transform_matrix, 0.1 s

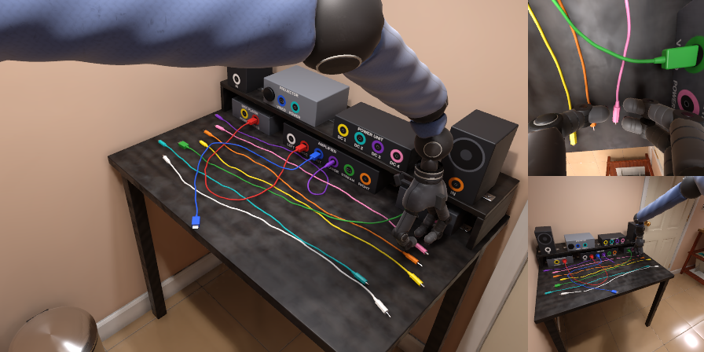R 296 -1113 18, -13 -4 -99, 42 -91 -2, 18, tips 0 -21 158, 15 20 160, -15 20 160. Base. Camera -411 -650 775, 80 -10 -60, -12 -99 1
matrix: 0.900 0.416 -0.127 0.296 0.415 -0.909 -0.038 -1.113 -0.132 -0.019 -0.991 0.018; gripper: 0.018; thumb: 0.000 -0.021 0.158; index: 0.015 0.020 0.160; middle: -0.015 0.020 0.160
base: 0.000 0.000 0.000

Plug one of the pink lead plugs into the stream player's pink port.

matrix: 0.904 0.409 -0.127 0.296 0.407 -0.913 -0.037 -1.112 -0.131 -0.019 -0.991 0.006; gripper: 0.019; thumb: 0.000 -0.021 0.159; middle: -0.015 0.021 0.160
